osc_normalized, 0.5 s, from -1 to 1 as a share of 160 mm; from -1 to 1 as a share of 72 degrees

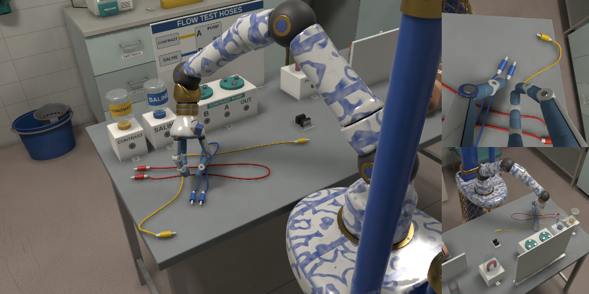R 447 274 64, -41 29 -87, 58 81 0, 15, tips 0 -29 147, 7 4 147, -8 4 147. Base. Camera -355 570 720, 74 -37 -57, -48 -87 -6

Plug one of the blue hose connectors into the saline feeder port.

[-0.070, 0.060, -0.126, 0.001, 0.000, 0.032, 0.80, 0.000, 0.000, 0.000, 0.000, 0.000, 0.000, 0.000, 0.000, 0.000, 0.000, 0.000, 0.000]
